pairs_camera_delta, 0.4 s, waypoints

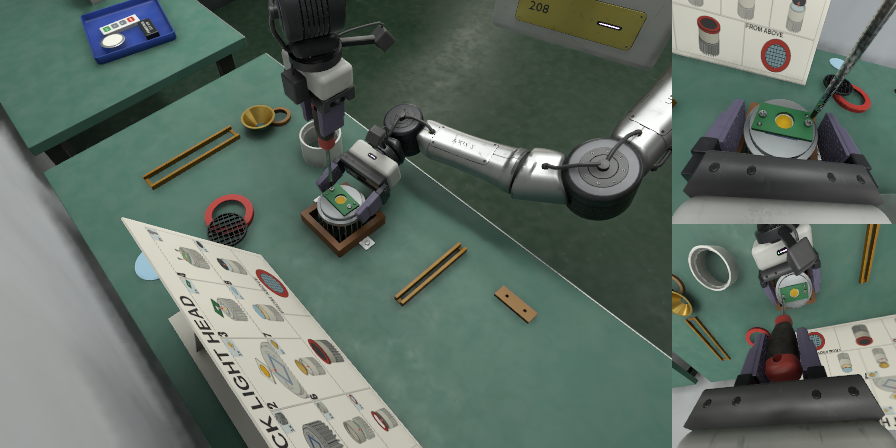R -19 -160 681, 7 57 82, 60 64 -49, 32. L 13 -45 820, -67 73 -14, -70 -56 45, 87. Base. Camera 1537, -7 -57 -82

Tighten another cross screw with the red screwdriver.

R: position x=+0 y=+0 z=-2 rotation rx=-3.7 ry=-29.6 rz=-42.9 grip=-32 | L: grip=-10 | base forward=+0 left=+0 turn_left=+0.0
